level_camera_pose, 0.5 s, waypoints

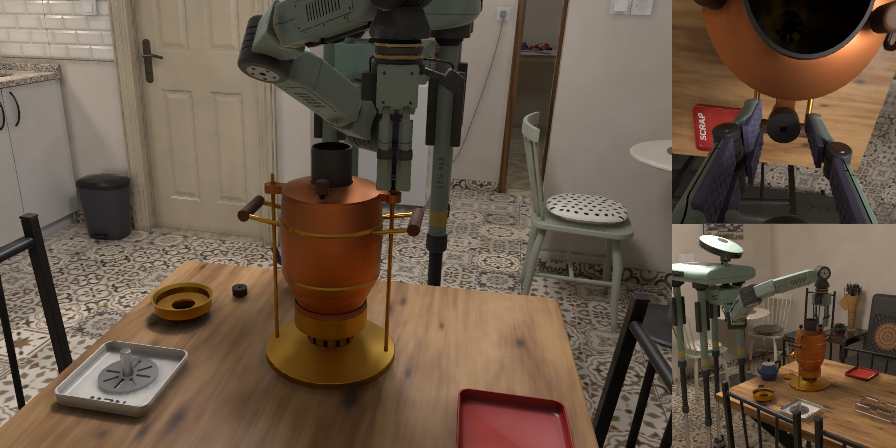R 82 224 796, 0 100 0, 9 0 100, 37. Base. Camera 522, 0 35 94, 100 -1 0
R520556449500600500509500600037 B500500500

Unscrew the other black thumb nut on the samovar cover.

R520556449500600500596500527037
